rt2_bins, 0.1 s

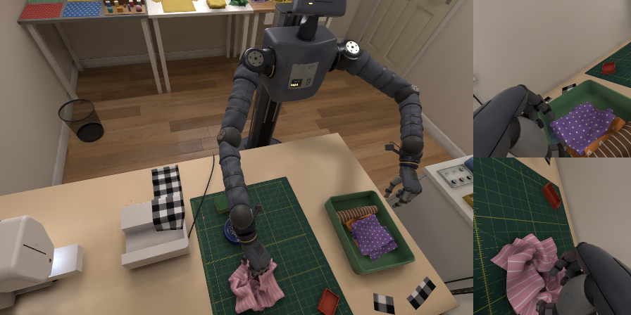R 753 -411 809, 24 -28 -93, 79 61 2, 25, tips 16 19 125, 15 74 125, 6 44 74, -10 40 66, -22 39 60. L 686 168 902, 26 -34 -91, -91 23 -34, 22, tips 15 -22 124, 15 -73 126, 7 -44 75, -10 -41 66, -22 -39 59. Base. Camera 874 -573 1677, -54 23 -81, 28 96 8

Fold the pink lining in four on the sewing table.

0 128 132 128 131 132 130 188 128 128 128 128 128 128 128 128 128 128 128 128 128 128 128 128 128 128 128 128 128 198 128 128 128 128 128 128 128 128 128 128 128 128 128 128 128 128 128 128
